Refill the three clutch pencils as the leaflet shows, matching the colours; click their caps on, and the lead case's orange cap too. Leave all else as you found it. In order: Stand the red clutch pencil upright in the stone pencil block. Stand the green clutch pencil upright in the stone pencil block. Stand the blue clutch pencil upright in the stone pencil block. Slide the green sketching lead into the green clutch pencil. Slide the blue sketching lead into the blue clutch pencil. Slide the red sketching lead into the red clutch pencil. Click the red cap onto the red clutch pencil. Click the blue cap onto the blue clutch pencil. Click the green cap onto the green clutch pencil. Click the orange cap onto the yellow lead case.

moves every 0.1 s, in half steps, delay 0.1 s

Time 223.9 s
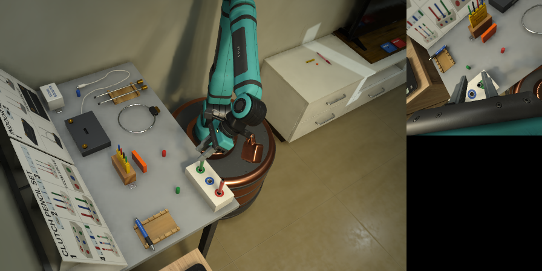C551 R526755427446582481487514598033

R476506475488524462500
R473508471488524462500
R472508469488524460500
R472508464486524462500
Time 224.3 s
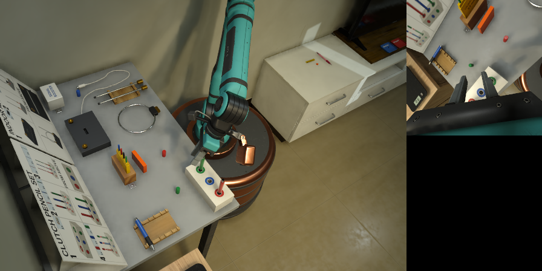C551 R521757422464591481506523597033

R471508462486524462500
R470506457486526462500
R469508455488524462500
R466510451488524462500
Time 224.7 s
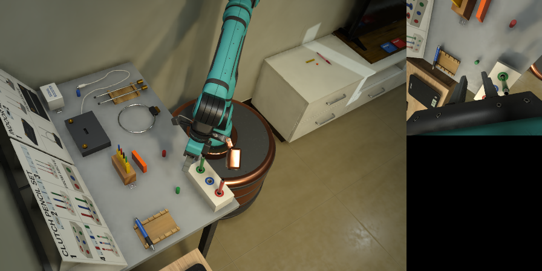C551 R516759416483596477526527593033

R463508448488524462500
R462508445488524462500
R462510441488524462500
R461510438486524462500
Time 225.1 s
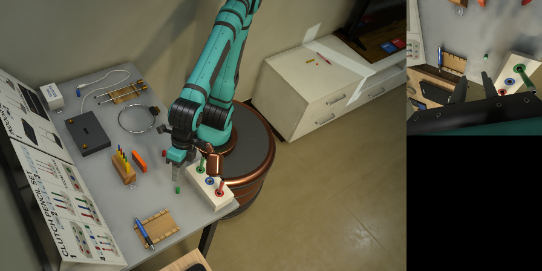C551 R509761407501596471545525585033

R458512435486524462500
R454514433486524462500
R451518430488524462500
R448520426488524462500
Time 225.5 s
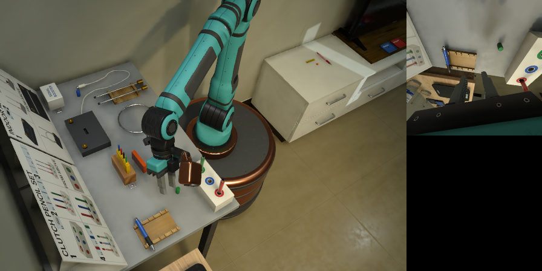C551 R502763395518591462563519576033

R447522424486526462500
R446526423486526462500
R448530428487522464500
R455534438489518469500
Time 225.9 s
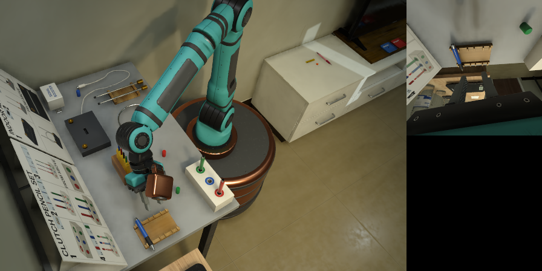C551 R493767382532581451577508564033

R468536456493512480500
R485534479496508490500
R496524494
hold
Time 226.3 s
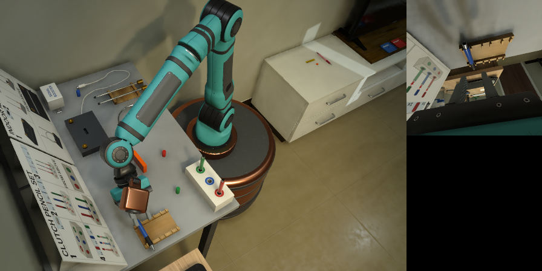C551 R486774373539574444582499557033

hold
hold
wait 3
R503510497
R506526492499500502500
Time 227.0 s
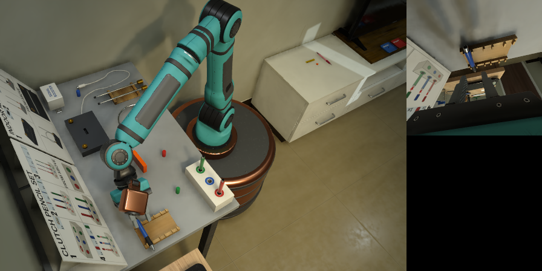C551 R486776373538573444583500556033

R506544490
R506552492
R503550497
R503542499
